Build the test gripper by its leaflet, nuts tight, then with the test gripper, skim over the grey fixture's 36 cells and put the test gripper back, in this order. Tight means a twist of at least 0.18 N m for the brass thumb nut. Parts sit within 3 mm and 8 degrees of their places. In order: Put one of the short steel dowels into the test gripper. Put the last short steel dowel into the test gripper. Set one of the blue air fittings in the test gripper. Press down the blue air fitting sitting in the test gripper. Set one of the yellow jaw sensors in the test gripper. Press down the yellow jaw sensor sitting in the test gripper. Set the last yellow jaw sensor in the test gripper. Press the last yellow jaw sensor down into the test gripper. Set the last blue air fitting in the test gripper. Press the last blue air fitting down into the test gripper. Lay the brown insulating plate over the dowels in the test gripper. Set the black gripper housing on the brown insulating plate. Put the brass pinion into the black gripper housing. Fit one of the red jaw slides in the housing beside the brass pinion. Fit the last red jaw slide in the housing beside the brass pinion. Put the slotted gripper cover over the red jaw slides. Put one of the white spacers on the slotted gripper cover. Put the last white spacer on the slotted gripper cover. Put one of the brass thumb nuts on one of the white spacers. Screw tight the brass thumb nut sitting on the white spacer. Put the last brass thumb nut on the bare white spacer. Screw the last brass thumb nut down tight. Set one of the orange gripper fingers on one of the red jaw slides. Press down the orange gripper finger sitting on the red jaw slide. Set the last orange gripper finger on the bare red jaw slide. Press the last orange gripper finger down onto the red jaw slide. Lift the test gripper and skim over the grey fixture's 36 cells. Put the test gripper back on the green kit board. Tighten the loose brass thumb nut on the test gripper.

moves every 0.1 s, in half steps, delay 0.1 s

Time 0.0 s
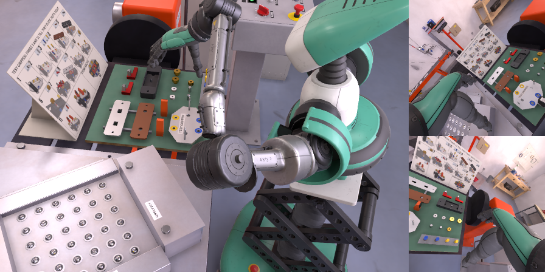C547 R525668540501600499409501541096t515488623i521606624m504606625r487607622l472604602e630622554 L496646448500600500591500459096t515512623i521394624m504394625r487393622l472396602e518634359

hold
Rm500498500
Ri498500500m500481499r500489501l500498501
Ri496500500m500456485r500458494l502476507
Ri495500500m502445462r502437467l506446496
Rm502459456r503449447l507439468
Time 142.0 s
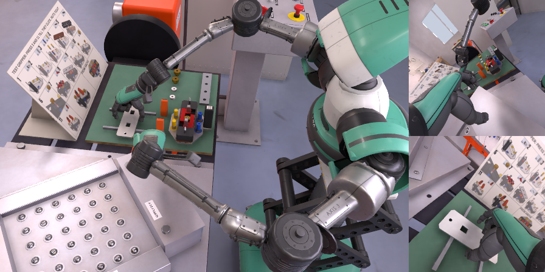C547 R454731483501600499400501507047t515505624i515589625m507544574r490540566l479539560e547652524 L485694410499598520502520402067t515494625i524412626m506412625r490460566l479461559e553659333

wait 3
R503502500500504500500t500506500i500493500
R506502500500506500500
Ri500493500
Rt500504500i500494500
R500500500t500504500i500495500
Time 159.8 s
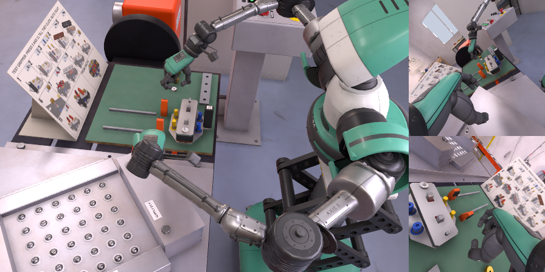C547 R492717515500600499410500457019t517523606i517570608m507543574r490540566l478540559e589653560 L485694410499598520502520402067t515494625i524412626m506412625r490460566l479461559e553659333

R483530590l501499501
R488550559501498499500
R496560527
R500550506
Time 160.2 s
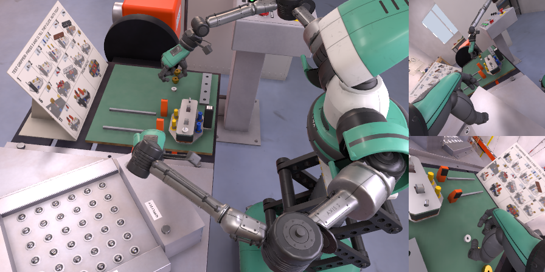C547 R489726528501600500410501456019t517523606i517570608m507543574r490540566l479539560e588656560 L485694410499598520502520402067t515494625i524412626m506412625r490460566l479461559e553659333

R501532501
R501516501
hold
hold
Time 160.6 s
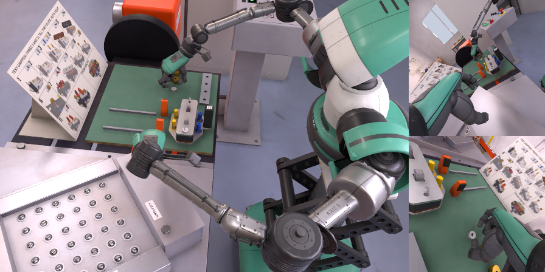C547 R490731528501600500410501456019t517523606i517570608m507543574r490540566l479539560e588657560 L485694410499598520502520402067t515494625i524412626m506412625r490460566l479461559e553659333

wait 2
R500506500
R500514500
R500520500
R500522500t500503500i500497500
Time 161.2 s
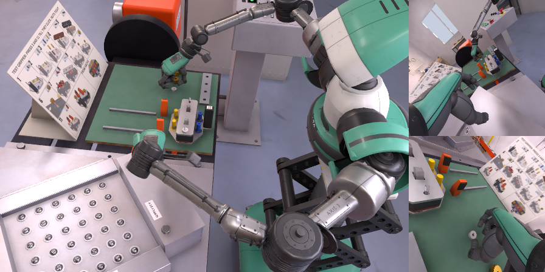C547 R490733528501600500410501456019t517523606i517570608m507543574r490540566l479539560e587657560 L485694410499598520502520402067t515494625i524412626m506412625r490460566l479461559e553659333

R500518500t500505500i500495500
R501514499i500495500
Rt501503500i501495500
Ri501495500
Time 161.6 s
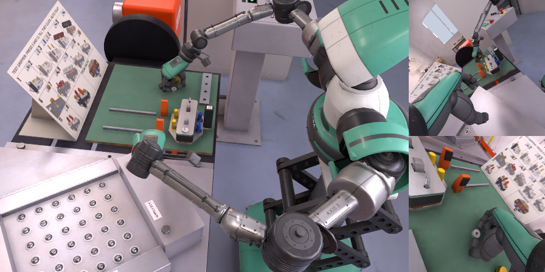C547 R489736528501600500410500456012t517528607i517566608m507543574r490540566l479539560e586658559 L485694410499598520502520402067t515494625i524412626m506412625r490460566l479461559e553659333

Rt501502500i501495500
Rt500502500i500495500
Rt500503500i500495501
Rt500500499i500499499m500500499l500500499
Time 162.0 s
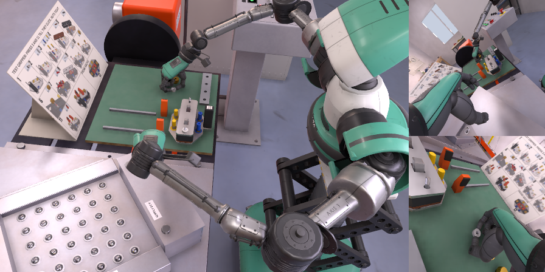C547 R489736528501600500410500456008t518529607i518561608m507543574r490540566l479539560e586658559 L485694410499598520502520402067t515494625i524412626m506412625r490460566l479461559e553659333

Rt500503498i500497498m500500497r500500497l500500498
Rt500504498i501497498l501500497
Ri501496499m500500497r500500497
R501502501t501504499i501495499m500500497r500500497l501501497
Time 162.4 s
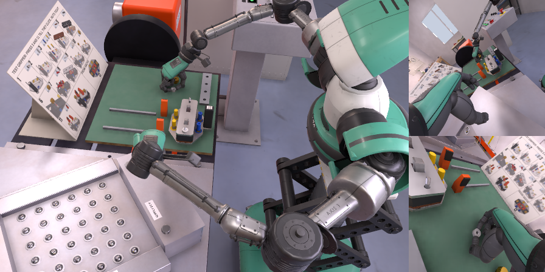C547 R489736528501600500410501456007t518531606i518561607m507544572r490540564l479539558e586658559 L485694410499598520502520402067t515494625i524412626m506412625r490460566l479461559e553659333

R501500501t500503499m500500497r500500497
R501492501m500500497r500500497l500500498
R501478501m500500497r500500497l500500498
R500450500
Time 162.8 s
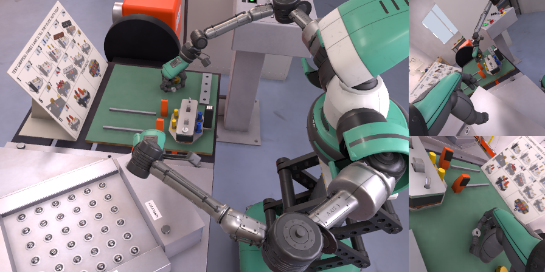C547 R490735528501600500410501456006t518531607i518561608m507544568r490540560l479540555e587658560 L485694410499598520502520402067t515494625i524412626m506412625r490460566l479461559e553659333

R501428496t500503498m500500497r500501497l500501498
R507414484499502499500
R516414470
R529438444m500501498r499501499l500501499
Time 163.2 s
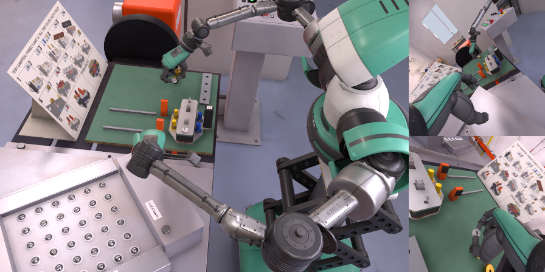C547 R491720526501600499410501457006t518531606i518561608m507544565r491541557l479540552e591656561 L485694410499598520502520402067t515494625i524412626m506412625r490460566l479461559e553659333

R540468421
R546488410
R544498411i501495497r500501499l500501499
R539506422e494492500
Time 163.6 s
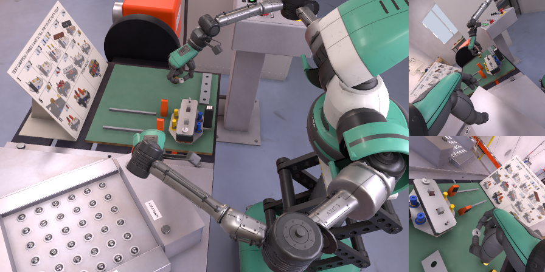C547 R499713510501600500410501457007t518531606i518561608m507545563r490541557l478541552e594656562 L485694410499598520502520402067t515494625i524412626m506412625r490460566l479461559e553659333

R530510439
R517512463
R510518484
R504512496
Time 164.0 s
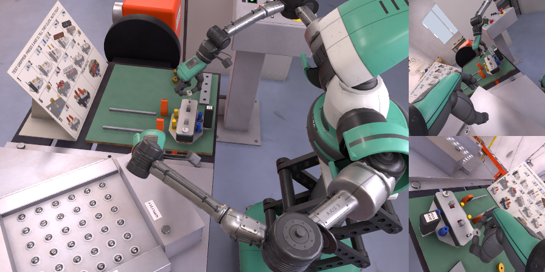C547 R505716499501600500410501457007t518531606i518562608m507545563r490542556l478542551e592655561 L485694410499598520502520402067t515494625i524412626m506412625r490460566l479461559e553659333

hold
R500500500
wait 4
R499500501
hold
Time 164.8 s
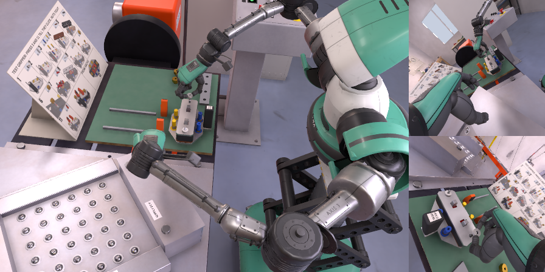C547 R505717499502600499410501457007t518531606i518562608m507545563r490542556l478542551e592655561 L485694410499598520502520402067t515494625i524412626m506412625r490460566l479461559e553659333

hold
hold
R501504501500500506500
R503506503500500508500
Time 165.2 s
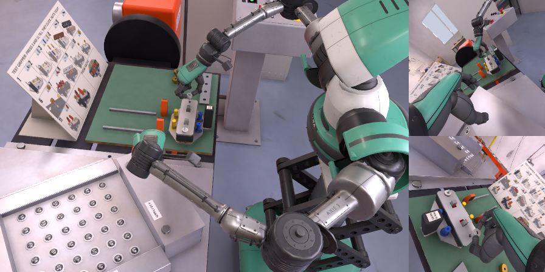C547 R505718499500600500410500457007t518531606i518562608m507545563r490542556l478542551e593655561 L485694410499598520502520402067t515494625i524412626m506412625r490460566l479461559e553659333

R503508503500500506500
R501508501500500503500
R501510499
R501512499
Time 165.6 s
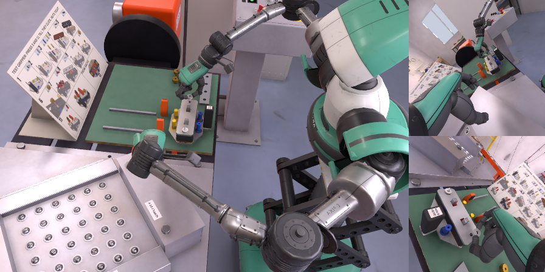C547 R505719499497600499410497457007t518531606i518562608m507545563r490542556l478542551e594656562 L485694410499598520502520402067t515494625i524412626m506412625r490460566l479461559e553659333

R500516500
R500516500
R500514500
R500512500
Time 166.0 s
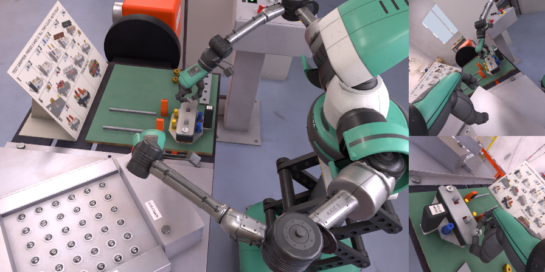C547 R505723499497600499410497457007t518531606i518561608m507545563r490542556l478542551e593657561 L485694410499598520502520402067t515494625i524412626m506412625r490460566l479461559e553659333

hold
R500502500
hold
hold
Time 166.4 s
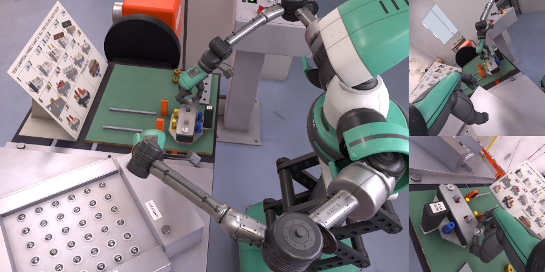C547 R505724499497600499410497457007t518531606i518562608m507545563r490542556l478542551e593657561 L485694410499598520502520402067t515494625i524412626m506412625r490460566l479461559e553659333

hold
Rt500501500i500497499
R500498500t500501500i500499500
Rt500499500i500501500
R500498500t500498500i500502500
R500490500t500497500i500502499
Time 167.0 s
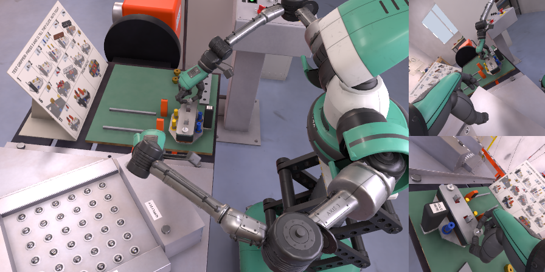C547 R505724499497600499410497457009t518530607i518563608m507545563r490542556l478542551e593657561 L485694410499598520502520402067t515494625i524412626m506412625r490460566l479461559e553659333

R500478500t500497501i500503500
R500462500t499495500i499505500m500499504r500500503l501498502
R500450500t499497499m500500506r500499503l500499503
R501454499t499498499m500500506r500498507l501498505
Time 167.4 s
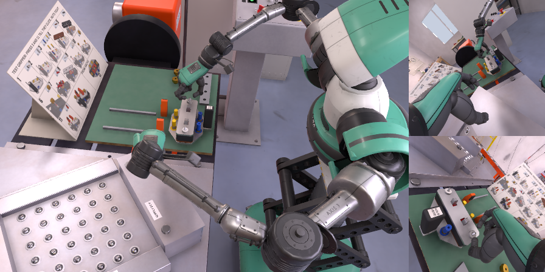C547 R505716499497600499410497457016t517525607i517568608m507544567r490542558l478541553e594656562 L485694410499598520502520402067t515494625i524412626m506412625r490460566l479461559e553659333

R501470499m500500506r500499505l500499503
R500486500m500499505r500500504
Rr500501503l500500502
Rr500500502
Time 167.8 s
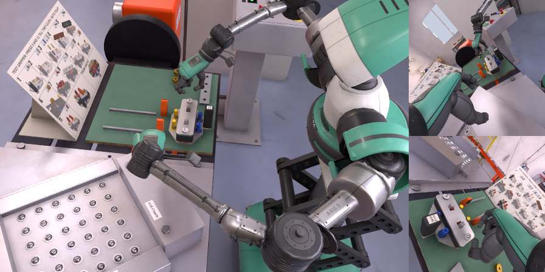C547 R505712499497600499410497457016t517525606i517569608m507543573r490541564l478540556e595655562 L485694410499598520502520402067t515494625i524412626m506412625r490460566l479461559e553659333

Rm499500501r500500502
Rl500500501
Rt501498504i500504506m500500505l500500501
Rt501489514i500515515m499505523
Rt501476517i503528516m499528543
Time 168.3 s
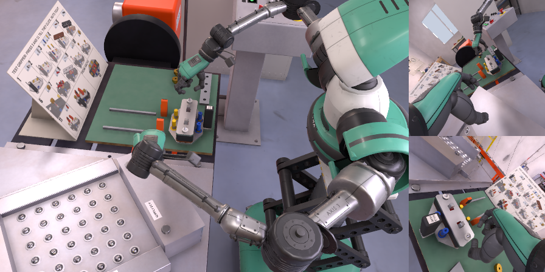C547 R505712499497600499410497457022t518522612i517575616m506543582r490541566l478540558e595655562 L485694410499598520502520402067t515494625i524412626m506412625r490460566l479461559e553659333

Rt498470512i506530509m500552543l501499501
Rt499474503i504517502m501552526
Rt498486500i504508499m501537508
Rt499494499m501518501
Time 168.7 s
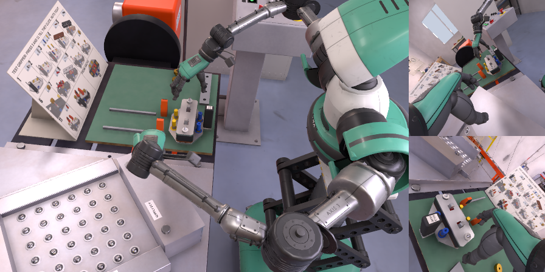C547 R505712499497600499410497457096t517490623i522604625m506599625r490541566l479539559e595655562 L485694410499598520502520402067t515494625i524412626m506412625r490460566l479461559e553659333

hold
hold
R499490504t499507502i500498501m500498500
R497482514t499512501i500492501m500491499
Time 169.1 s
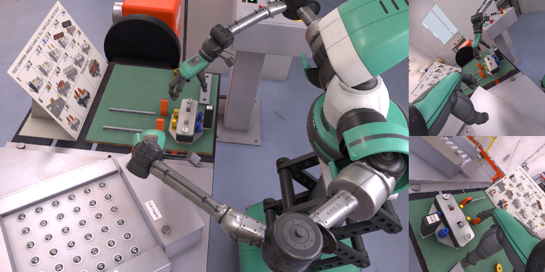C547 R505712499497600499410497457096t515489623i524605624m506606626r490541566l479539559e595655562 L485694410499598520502520402067t515494625i524412626m506412625r490460566l479461559e553659333

R487482538500502500500t500515501i500489501m500488500
R477490565501506499500i500488500m500488500
R471496585500510497500t500509499i500489499m500488500
R468498596500510497500t500511500i500489500m500488500
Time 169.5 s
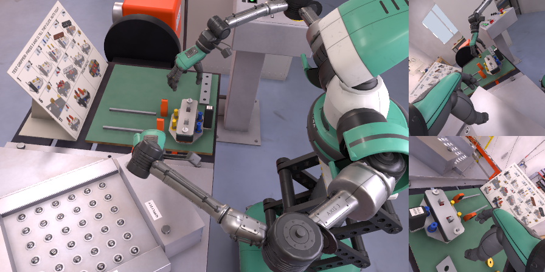C547 R500709512498600500408498460071t515505624i523590625m506591625r490541566l479539559e597656562 L485694410499598520502520402067t515494625i524412626m506412625r490460566l479461559e553659333

R466500599500512497500t500514500i500488500m500488500
R466502599500512497500t500513500i500487500m500488500e494496500
R468518593500512497500t499500500i500496500m500495500e492494500
R473534580501510499500t500503500i500498500m500498500r500500499e486496497
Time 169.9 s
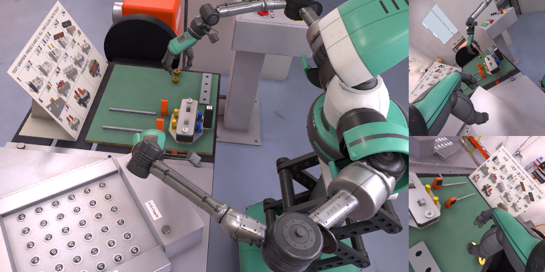C547 R493711532500600499405500468043t515518624i523576625m506577625r490541566l479539559e597656562 L485694410499598520502520402067t515494625i524412626m506412625r490460566l479461559e553659333

R483550551501508499500t500499500i500498500m500498500r500499500
R491554520t500504500i500495500m500495500
R500548503501504501500t500501500i500499500m500499500r500500501
R501530499501502501500t500506499i500498500m500497499r500501499l500500499
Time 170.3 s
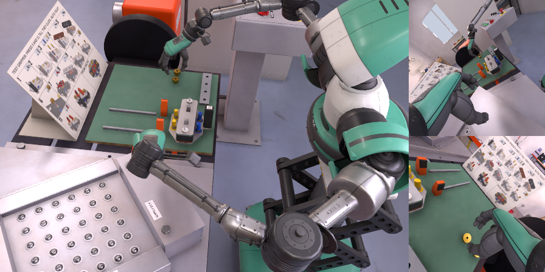C547 R490722539501600499404501472040t515519625i523574625m506574625r490540566l479539559e594657562 L485694410499598520502520402067t515494625i524412626m506412625r490460566l479461559e553659333

R501514499t500501500i500499500m500499500r500501500l500500501
Rt500504500i500497500m500497500r500500499l500500499
Rt500499500i500499500m500499500r500500501l500500501
hold
Rt500499500
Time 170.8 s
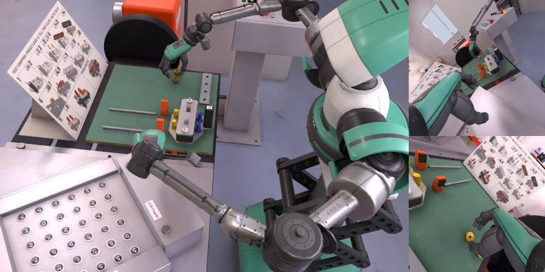C547 R491724539501600500404501472036t515521624i523572625m506572625r490541566l479539560e594657562 L485694410499598520502520402067t515494625i524412626m506412625r490460566l479461559e553659333

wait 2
R501506501
R501516501
R501524501
R499526501t500503500i500497500m500498500
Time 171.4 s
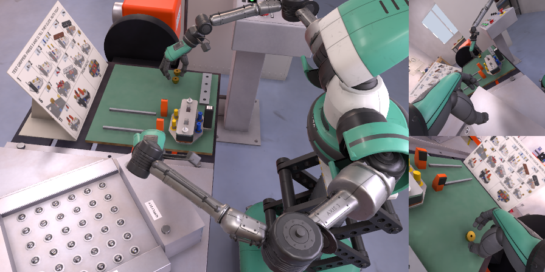C547 R491727539501600500404501472036t515521624i523572625m506572625r490541566l479539560e593657562 L485694410499598520502520402067t515494625i524412626m506412625r490460566l479461559e553659333

R500522500t500505500i500495500m500496500
R500516500m500496500
Rt500504500i500495500m500496500
Rt500504500i500495500m500496500
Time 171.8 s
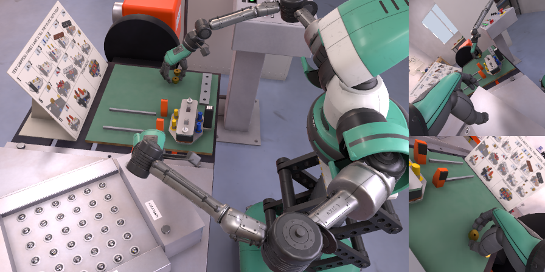C547 R491730539501600500404501472027t515526624i523567625m506568625r490541566l479539560e592658561 L485694410499598520502520402067t515494625i524412626m506412625r490460566l479461559e553659333

Rt500499500i500495500m500496500
Ri500495500m500496500
Ri500499500m500496500
Ri500501500m500496500
